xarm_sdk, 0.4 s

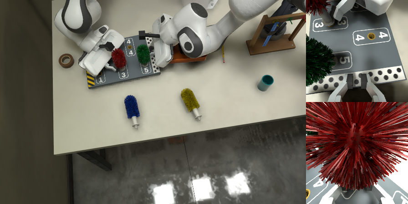R 559 -365 56, -15 86 -48, 99 17 0, 33. L 415 -309 41, 45 -42 -79, -68 -73 0, 14. Camera 826 150 1013, -23 -29 -93, -68 73 -6
right.set_servo_cartesian([558.7, -364.7, 55.6, 179.5, -61.2, 100.3])
right.set_gripper_position(348)
left.set_servo_cartesian([414.8, -308.8, 41.1, -180.0, -38.2, -43.0])
left.set_gripper_position(154)

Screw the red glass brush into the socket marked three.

right.set_servo_cartesian([567.5, -359.7, 55.4, 180.0, -60.2, 133.5])
left.set_servo_cartesian([414.8, -307.8, 35.2, -179.8, -37.9, -43.1])
left.set_gripper_position(153)
